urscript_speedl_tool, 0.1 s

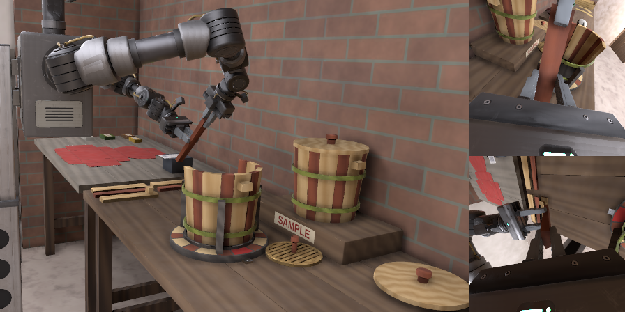R -88 195 1538, -46 77 44, 56 64 -53, 14. L -138 265 1586, 66 40 -63, -69 0 -73, 32. Base. Camera 1311, 1 20 98, 100 -6 0

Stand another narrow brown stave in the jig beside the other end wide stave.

speedl(in_tool([0.000, 0.000, 0.000, 0.00, 0.00, 0.00]), a=5) # right
rq_move(254) # right
speedl(in_tool([0.000, 0.000, 0.000, 0.00, 0.00, 0.00]), a=5) # left
rq_move(112) # left
set_base([0.000, 0.000, 0.00])
